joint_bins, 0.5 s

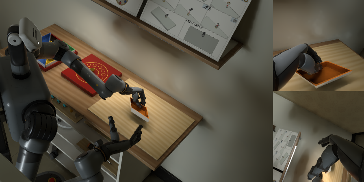R joints -30 18 54 140 -77 62 -113, 354 -317 407, 53 84 13, 82 -48 -31, 96, tips 17 -13 122, 29 106 123, 6 107 125, -18 107 121. L joints 48 41 -71 99 12 -58 123, 639 16 75, 24 -49 -84, -90 -44 1, 0, tips 16 -38 123, 24 -52 124, 6 -52 124, -13 -40 61. Torso joints 660. Base. Camera -78 -1035 1399, 39 61 -69, 89 -44 12

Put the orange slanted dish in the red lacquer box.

128 129 129 128 128 128 129 255 128 128 128 128 128 128 128 128 128 128 128 128 127 100 136 129 113 41 182 0 129 121 122 127 131 126 128 131 126 128 127 126 127 128 128 128
